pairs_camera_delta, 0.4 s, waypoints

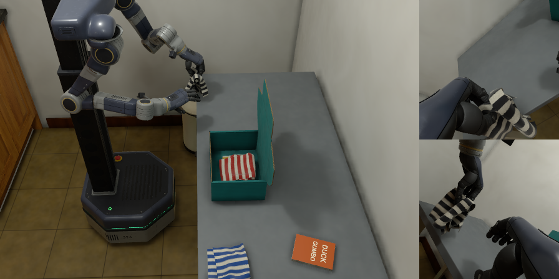R -91 -150 1812, 48 30 82, 61 -79 -6, 61, tips 15 9 124, 21 85 125, 4 85 125, -13 86 122, -27 88 110. L -65 -285 1922, 1 73 69, -100 2 -1, 0, tips 16 -41 123, 22 -56 125, 4 -55 125, -13 -51 122, -28 -52 109. Base. Camera 2044, 0 -72 -69

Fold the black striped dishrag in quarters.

R: position x=+0 y=+0 z=+0 grip=+1 thumb thumb_x=+0 thumb_y=+0 thumb_z=+0 index index_x=+0 index_y=+0 index_z=+0 middle middle_x=+0 middle_y=+0 middle_z=+0 ring ring_x=+0 ring_y=+0 ring_z=+0 little little_x=+0 little_y=+0 little_z=+0 | L: position x=+0 y=+5 z=+4 thumb thumb_x=+0 thumb_y=-10 thumb_z=-4 index index_x=-1 index_y=+8 index_z=-3 middle middle_x=+0 middle_y=+4 middle_z=-2 ring ring_x=+0 ring_y=-1 ring_z=+0 little little_x=+0 little_y=+0 little_z=+0 | base forward=+0 left=+0 turn_left=+0.0
